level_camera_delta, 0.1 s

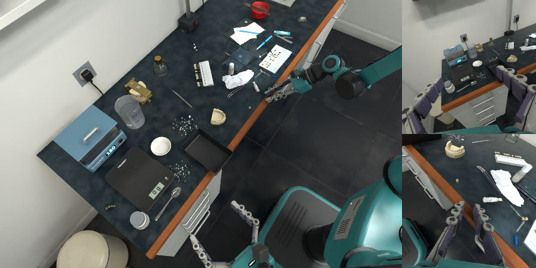R 261 864 622, -74 67 -1, -2 0 100, 22. L 4 637 89, -60 29 75, 79 5 62, 116. Camera 887, -4 89 46, 100 4 0

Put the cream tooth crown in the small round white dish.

R498495499 L500500500
